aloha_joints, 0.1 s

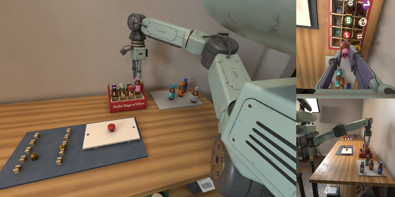R joints 30 111 -84 73 -71 101 -51, 800 91 165, 0 0 -100, 99 11 0, 20. Torso joints 618. Base. Camera 131 222 418, 83 -24 -50, -26 -97 3
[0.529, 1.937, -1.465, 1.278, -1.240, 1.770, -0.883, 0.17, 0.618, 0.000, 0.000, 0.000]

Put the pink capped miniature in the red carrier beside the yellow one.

[0.538, 1.920, -1.474, 1.303, -1.250, 1.749, -0.873, 0.09, 0.618, 0.000, 0.000, 0.000]
